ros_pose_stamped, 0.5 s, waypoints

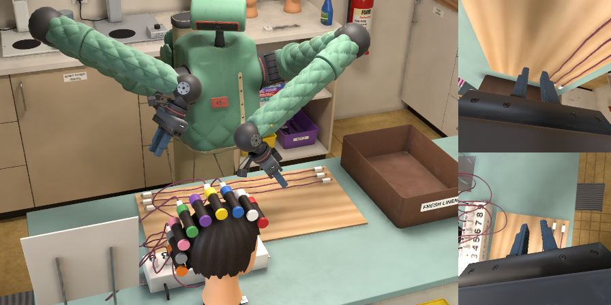R 580 -441 233, 12 -56 -82, -98 -19 -1, 23. L 711 -76 102, 9 53 -84, -99 10 -5, 23. Base. Camera 2145 -910 1210, -78 35 -52, 41 91 0
right_pose: {position: {x: 0.5802, y: -0.4410, z: 0.2330}, orientation: {x: 0.736, y: -0.608, z: 0.233, w: 0.185}}
right_gripper: {position: 0.0227}
left_pose: {position: {x: 0.7106, y: -0.0765, z: 0.1018}, orientation: {x: -0.650, y: 0.706, z: 0.171, w: 0.224}}
left_gripper: {position: 0.0227}
base: {forward: 0.0000, left: 0.0000, turn_left: 0.000}

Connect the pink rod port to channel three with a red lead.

right_pose: {position: {x: 0.5663, y: -0.4321, z: 0.0850}, orientation: {x: 0.617, y: -0.727, z: 0.196, w: 0.227}}
left_pose: {position: {x: 0.6493, y: 0.0739, z: 0.0772}, orientation: {x: -0.612, y: 0.713, z: 0.224, w: 0.259}}
base: {forward: 0.0000, left: -0.0001, turn_left: -0.001}
